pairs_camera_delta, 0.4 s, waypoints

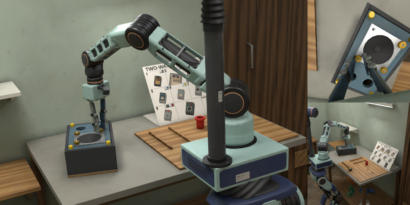R -217 95 1876, 7 95 31, -64 28 -72, 26. Base. Camera 796, -7 -95 -31

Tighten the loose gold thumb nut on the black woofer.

position x=+1 y=-2 z=-1 rotation rx=-0.9 ry=-11.9 rz=-3.9 | base forward=+0 left=+0 turn_left=+0.0
